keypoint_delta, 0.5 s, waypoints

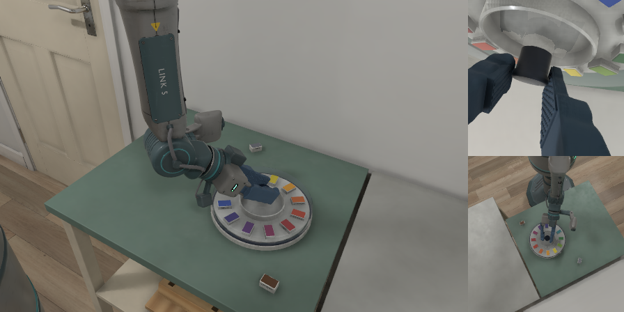R 85 494 557, 73 59 34, -42 -1 91, 31. Base. Camera 1336, 3 60 80, 100 -4 0

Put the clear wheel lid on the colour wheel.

R497496499507500483489500521 B500500500
